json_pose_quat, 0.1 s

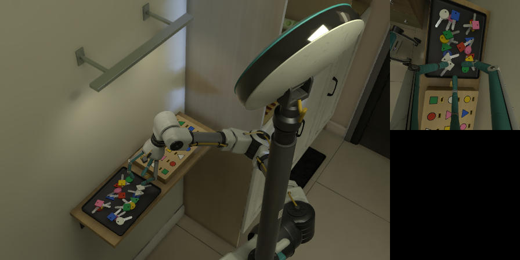R 610 19 67, 13 36 -92, 99 -9 11, 39, tips 0 -26 199, 23 12 199, -22 13 199. Base. Camera -318 538 1514, 51 -43 -74, -62 -78 3
{"arm": {"position": [0.610, 0.019, 0.067], "rotation": [0.089, -0.718, -0.667, -0.177], "gripper": 0.039, "thumb": [0.000, -0.026, 0.199], "index": [0.023, 0.012, 0.199], "middle": [-0.022, 0.013, 0.199]}, "base": [0.000, 0.000, 0.000]}

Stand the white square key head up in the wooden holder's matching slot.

{"arm": {"position": [0.607, 0.028, 0.054], "rotation": [0.110, -0.609, -0.782, -0.078], "gripper": 0.038, "index": [0.023, 0.013, 0.200]}}
